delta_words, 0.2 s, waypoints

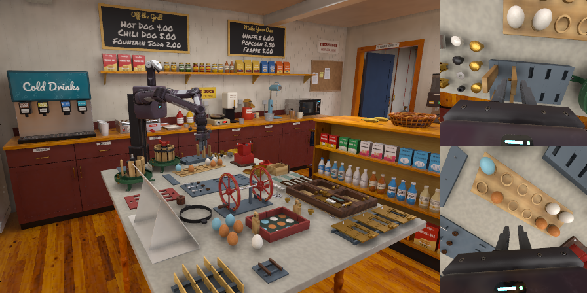R -139 451 1909, 0 100 0, 28 0 96, 18. L -142 504 2204, 0 100 0, -80 0 -60, 29. Base. Camera 621, 0 22 98, 100 1 0

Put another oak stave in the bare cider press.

R down 1 near 1 tipaway 0 L up 1 tipaway 0 close 29 B500500500
